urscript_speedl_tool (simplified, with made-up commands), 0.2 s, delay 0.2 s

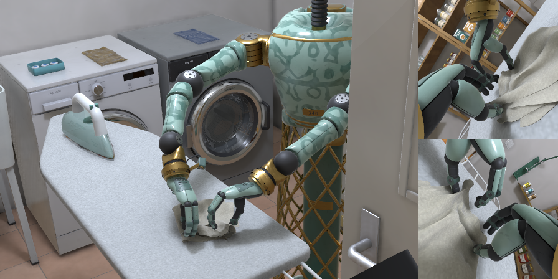R -90 739 1111, -7 97 -24, 33 -20 -92, 31, tips 13 17 104, 18 62 105, 4 60 105. L -15 731 1110, -39 87 -31, 82 48 32, 30, tips 12 -18 104, 18 -61 105, 3 -59 105. Camera 1642, -2 42 91, 100 6 0

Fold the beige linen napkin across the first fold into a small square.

right: speedl(in_tool([-0.005, 0.016, -0.031, 0.00, 0.00, 0.00]), a=5)
right: rq_move(162)
right: set_thumb([0.000, 0.000, 0.000])
right: set_index([0.000, 0.000, 0.000])
right: set_middle([0.000, 0.000, 0.000])
left: speedl(in_tool([0.016, -0.007, -0.031, 0.01, 0.07, 0.02]), a=5)
left: rq_move(162)
left: set_thumb([0.000, 0.000, 0.000])
left: set_index([0.000, 0.000, 0.000])
left: set_middle([0.000, 0.000, 0.000])
